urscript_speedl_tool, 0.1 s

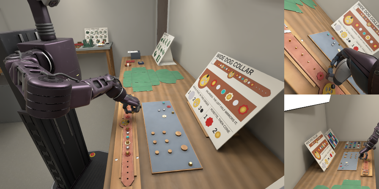R -58 417 582, 1 100 0, 97 -1 26, 3, tips 14 27 90, 15 49 92, 6 36 58, -8 34 51, -18 34 46. Camera 1339, -2 48 88, 100 4 0

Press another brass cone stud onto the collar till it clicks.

speedl(in_tool([0.018, -0.059, 0.036, 0.00, 0.00, 0.00]), a=5)
rq_move(255)
set_thumb([0.000, 0.000, 0.000])
set_index([0.000, 0.000, 0.000])
set_middle([0.000, 0.000, 0.000])
set_ring([0.000, 0.000, 0.000])
set_little([0.000, 0.000, 0.000])
